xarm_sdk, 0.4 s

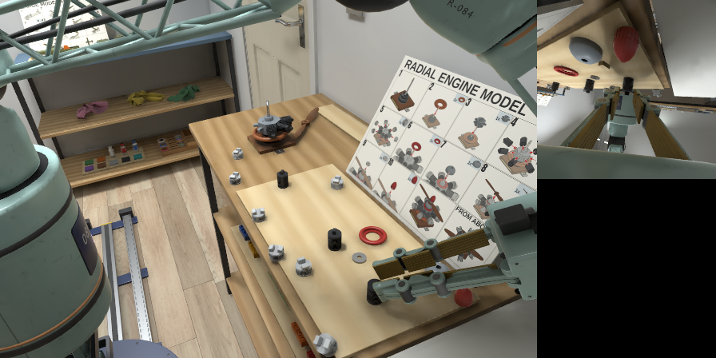R 601 -375 859, -75 49 -44, -54 -84 0, 33. Camera 292 -753 1353, 26 80 -53, 93 -36 -9
arm.set_servo_cartesian([601.2, -374.7, 859.1, -179.4, 64.0, -32.4])
arm.set_gripper_position(160)

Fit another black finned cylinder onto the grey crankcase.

arm.set_servo_cartesian([590.6, -368.6, 844.4, -179.6, 63.8, -32.5])
